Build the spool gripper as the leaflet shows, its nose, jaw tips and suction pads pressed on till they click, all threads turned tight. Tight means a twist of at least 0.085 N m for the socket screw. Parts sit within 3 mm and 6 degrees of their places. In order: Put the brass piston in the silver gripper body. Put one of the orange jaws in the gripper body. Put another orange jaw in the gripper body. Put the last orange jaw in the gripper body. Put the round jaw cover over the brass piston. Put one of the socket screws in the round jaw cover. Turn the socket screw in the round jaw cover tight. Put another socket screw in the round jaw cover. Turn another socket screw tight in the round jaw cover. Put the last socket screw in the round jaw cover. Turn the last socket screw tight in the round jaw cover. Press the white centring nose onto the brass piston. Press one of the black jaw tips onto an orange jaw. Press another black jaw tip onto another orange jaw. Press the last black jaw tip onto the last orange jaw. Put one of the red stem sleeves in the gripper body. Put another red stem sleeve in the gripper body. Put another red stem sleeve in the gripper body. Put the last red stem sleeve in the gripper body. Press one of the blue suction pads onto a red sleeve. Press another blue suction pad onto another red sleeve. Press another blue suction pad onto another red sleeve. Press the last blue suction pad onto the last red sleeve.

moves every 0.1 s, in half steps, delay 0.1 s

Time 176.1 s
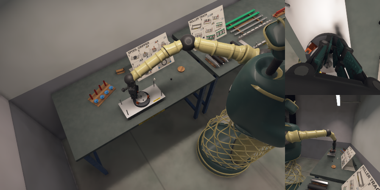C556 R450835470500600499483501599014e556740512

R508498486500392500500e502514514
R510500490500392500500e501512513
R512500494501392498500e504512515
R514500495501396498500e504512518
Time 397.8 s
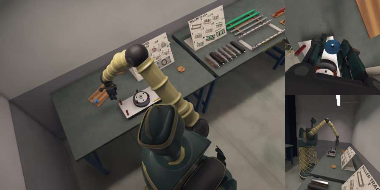C556 R410818463500600500495500600036e477669419

hold
R503498500
R516500499
R528504498
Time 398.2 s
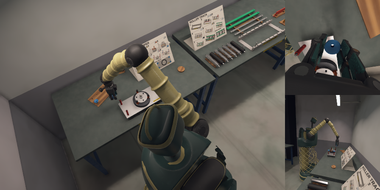C556 R412818463500600500495500600036e477668419

R538508498
R541512498
R531522498
R516528499
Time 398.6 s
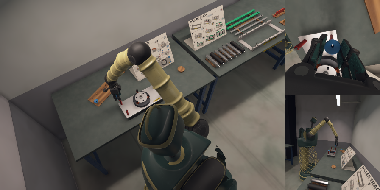C556 R420821462500600500495500600036e480667421

R503528500
R500522500
R501520498
R500520500
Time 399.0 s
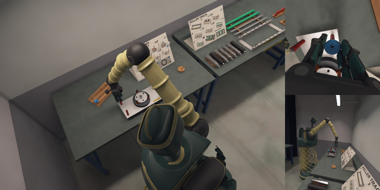C556 R420826462500600500495500600036e478670423

R500522500
R500520500
R500520500
hold
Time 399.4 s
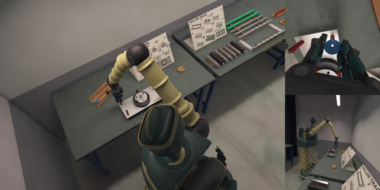C556 R420827462499600500495500600036e478670424

hold
R500508500e490504493
R500498500
R500496500
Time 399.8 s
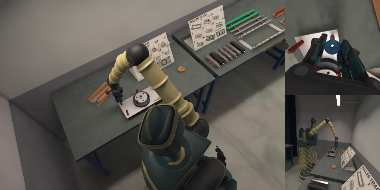C556 R420827462499600500495500600036e477670422

R500494500
hold
hold
R500496500500500500515
R500498500
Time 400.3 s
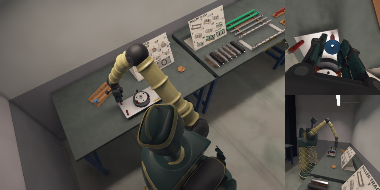C556 R420827462499600500495500600039e477670422

R500500500
hold
hold
hold
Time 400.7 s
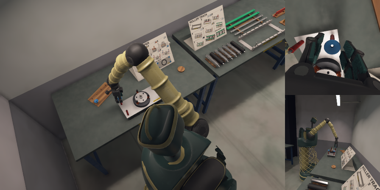C556 R420827462500600500495500600051e477670422

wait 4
R498500499
hold
hold
hold
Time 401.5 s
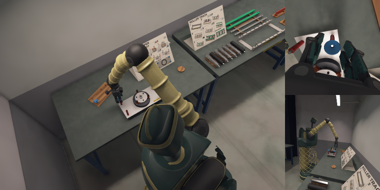C556 R420827462500600500495500600051e477670422

R501486498
R496474499500500500503
R475464504
R452464512
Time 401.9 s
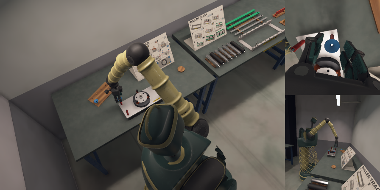C556 R419823462500600500495500600055e478669421

R425482518
R408508522
R402528523
R405534525
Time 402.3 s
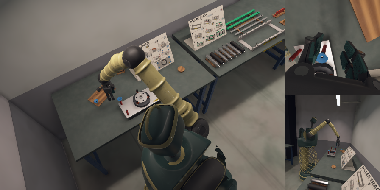C556 R400822467500600500495500600054e469677422

R406538524
R406540521
R407544519
R409546520
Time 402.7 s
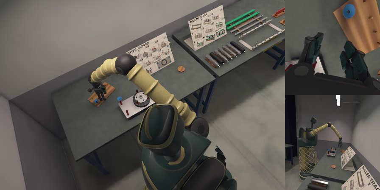C556 R382829472501600499495501600054e460689425

R413546521
R419544520
R437536516
R456526510
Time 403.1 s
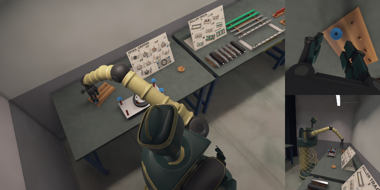C556 R363840477501600499495501600054e447711427

R479510505
R494502501
hold
hold
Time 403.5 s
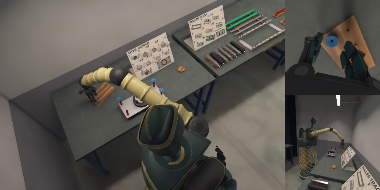C556 R360841477500600500495500600054e446714428

R503516500
R506530499
R506540499
R503540500
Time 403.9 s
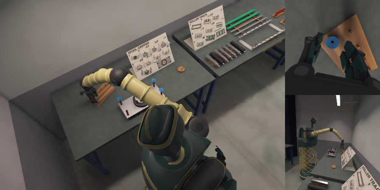C556 R361847477500600500495500600054e445717428

R501536498
R500530500
R500516500
hold
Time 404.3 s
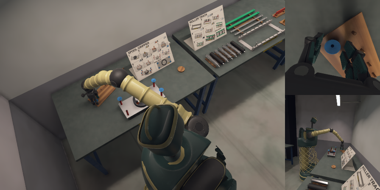C556 R361853477500600500495500600055e444722429

R501500498
R501500498500500500460
R500500500500500500460
R500500500500500500460
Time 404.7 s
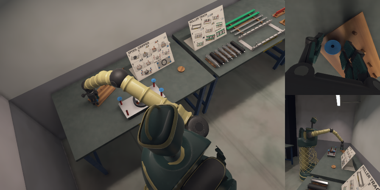C556 R361853477500600500495500600037e444721429

R500500500500500500463
hold
hold
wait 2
R501488498
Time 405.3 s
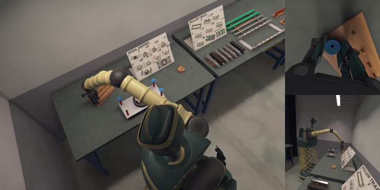C556 R361853477500600500495500600036e444722429

R505474496
R521452485
R542438473
R563432461
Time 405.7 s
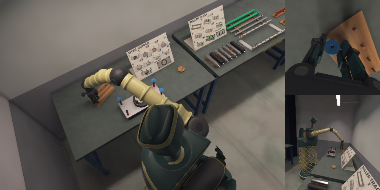C556 R366844474499600500495500600036e447710427

R576436454
R581442450
R584446449
R585448448e544414463
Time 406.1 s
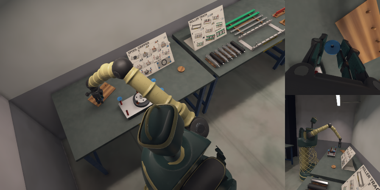C556 R380833465499600501495499600036e455693422

R586450446e545418461
R587454445e550424465
R587458445
R589460446
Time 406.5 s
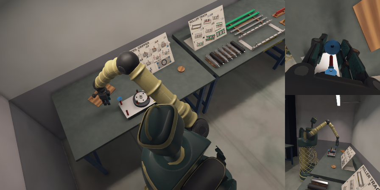C556 R401822452499600501495499600036e468671412

R590462444
R588472443
R583482447
R563500461
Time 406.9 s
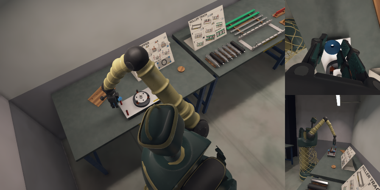C556 R420815440499600500494499600036e480659405

R539514477
R517516490
hold
hold
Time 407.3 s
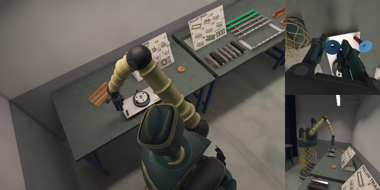C556 R425818437500600500494500600036e481658405

hold
R514500498
R530502497
R541506498
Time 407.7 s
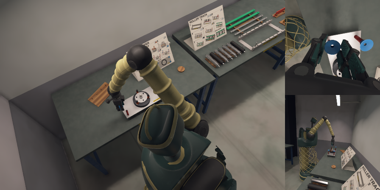C556 R427818436500600500495500600036e482657405

R544514497
R532524496
R516532499
R506530499
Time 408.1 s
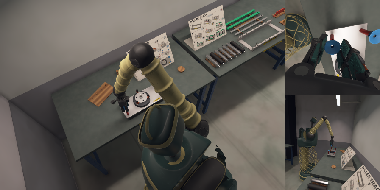C556 R435823436500600500494500600036e483658407

R501522498501500498500
R501518498
R498520499
R500520500
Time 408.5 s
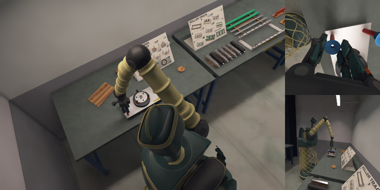C556 R435827436500600500495500600036e479660408

R500522500
hold
R498524499
hold
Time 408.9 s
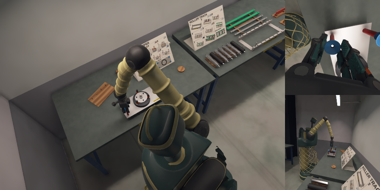C556 R435827436500600501495499600036e479661408

hold
R500506500
R501496498
R500494497
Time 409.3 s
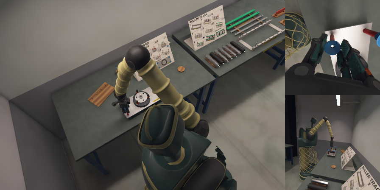C556 R435827436500600501495499600036e479661408

hold
hold
R498496499497500500515
R498498499
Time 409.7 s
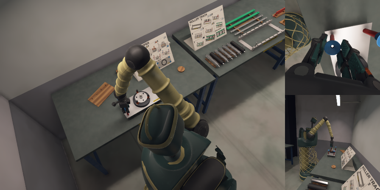C556 R435827436500600500495500600037e479661409

R498498499500500500500
hold
R501500498
hold
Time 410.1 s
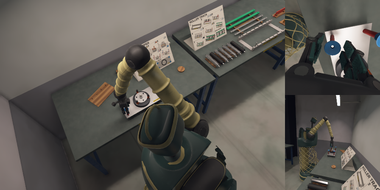C556 R435827436500600500495500600051e479660408

hold
hold
hold
R498486499
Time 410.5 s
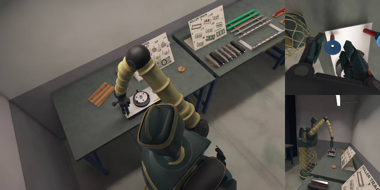C556 R435827436500600500495500600051e479660408

R500470503500500500529
R503448512
R504434525
R505424541
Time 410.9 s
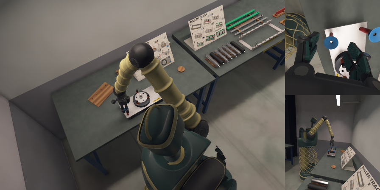C556 R435817439500600500495500600080e487655406

R507424555
R509424563e555476506
R509426566e550480506
R509432563e546484508
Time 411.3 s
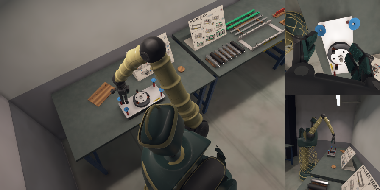C556 R437800452500600500495500600080e500649408

R508440557e539490511
R506454546e529494508
R503468534e516496505
R501484516
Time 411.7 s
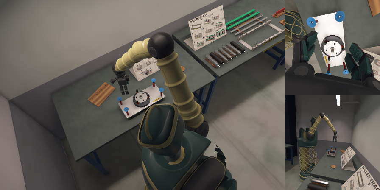C556 R439790462500600500495500600080e507647410

R499494504
hold
R500502500
hold
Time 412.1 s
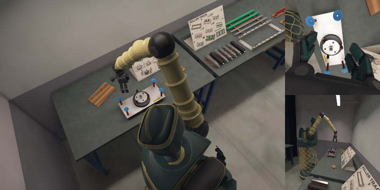C556 R439789463500600500495500600080e507647410

hold
hold
hold
hold
